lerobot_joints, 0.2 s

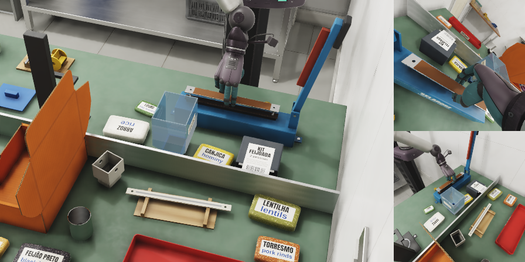R joints 58 64 65 107 66 -45 -99, 584 -99 932, 2 0 -100, 96 -27 2, 27, tips 15 25 124, 24 68 126, 6 68 125, -10 43 56, -22 42 51. Torso joints 743. Base. Camera 1843 -239 2055, -70 2 -71, -1 100 4
{"j1.pos": 58.5, "j2.pos": 64.2, "j3.pos": 65.2, "j4.pos": 107.4, "j5.pos": 66.0, "j6.pos": -45.0, "j7.pos": -98.6, "grip.pos": 28, "thumb_x.pos": 14.9, "thumb_y.pos": 25.4, "thumb_z.pos": 124.3, "index_x.pos": 23.7, "index_y.pos": 67.5, "index_z.pos": 125.5, "middle_x.pos": 6.5, "middle_y.pos": 67.8, "middle_z.pos": 125.3, "ring_x.pos": -10.5, "ring_y.pos": 43.0, "ring_z.pos": 55.9, "little_x.pos": -22.0, "little_y.pos": 41.9, "little_z.pos": 51.1, "t1.pos": 742.5, "forward.pos": 0.0, "left.pos": 0.0, "turn_left.pos": 0.0}

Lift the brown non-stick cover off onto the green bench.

{"j1.pos": 64.7, "j2.pos": 65.6, "j3.pos": 67.0, "j4.pos": 122.0, "j5.pos": 44.8, "j6.pos": -51.4, "j7.pos": -81.1, "grip.pos": 13, "thumb_x.pos": 16.1, "thumb_y.pos": 40.2, "thumb_z.pos": 120.6, "index_x.pos": 22.8, "index_y.pos": 59.8, "index_z.pos": 123.7, "middle_x.pos": 6.5, "middle_y.pos": 61.1, "middle_z.pos": 122.7, "ring_x.pos": -10.7, "ring_y.pos": 43.3, "ring_z.pos": 55.6, "little_x.pos": -21.6, "little_y.pos": 41.9, "little_z.pos": 51.3, "t1.pos": 741.6, "forward.pos": 0.0, "left.pos": 0.0, "turn_left.pos": 0.0}
